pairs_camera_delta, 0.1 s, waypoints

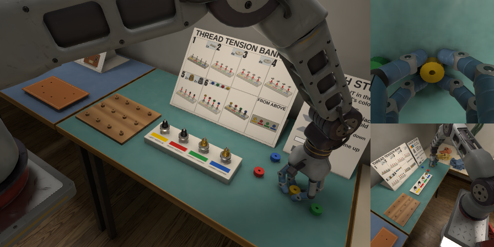R 298 181 702, -7 78 62, -60 -53 60, 11, tips 18 -13 147, 18 14 147, -18 13 147, -18 -14 147. Base. Camera 575, 6 -78 -62

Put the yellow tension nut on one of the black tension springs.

position x=+0 y=-1 z=-1 rotation rx=+0.0 ry=+0.5 rz=+0.4 grip=-9 thumb thumb_x=+0 thumb_y=+5 thumb_z=+0 index index_x=+0 index_y=-5 index_z=+0 middle middle_x=+0 middle_y=-6 middle_z=+0 ring ring_x=+0 ring_y=+5 ring_z=+0 | base forward=+0 left=-1 turn_left=+0.0
